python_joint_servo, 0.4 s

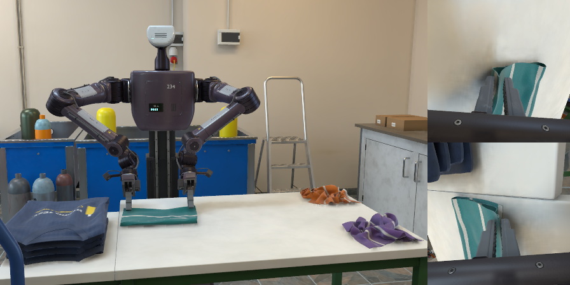R joints 84 43 -128 114 -26 -54 50, 487 -155 828, 64 0 -76, -76 1 -64, 7. L joints 87 23 -126 107 -44 -52 74, 495 82 828, 64 0 -77, 77 0 64, 12. Torso joints 756. Base. Camera 2176 -100 1349, -97 16 -16, 16 99 0
right.servo_j([1.474, 0.743, -2.225, 1.987, -0.458, -0.948, 0.867])
right.gripper.move(0.007)
left.servo_j([1.513, 0.410, -2.205, 1.865, -0.764, -0.911, 1.293])
left.gripper.move(0.012)
torso.move(0.756)
base.move(0.000, 0.000, 0.000)

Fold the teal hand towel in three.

right.servo_j([1.472, 0.775, -2.183, 2.032, -0.544, -0.940, 0.908])
right.gripper.move(0.022)
left.servo_j([1.511, 0.430, -2.171, 1.908, -0.834, -0.913, 1.330])
left.gripper.move(0.022)
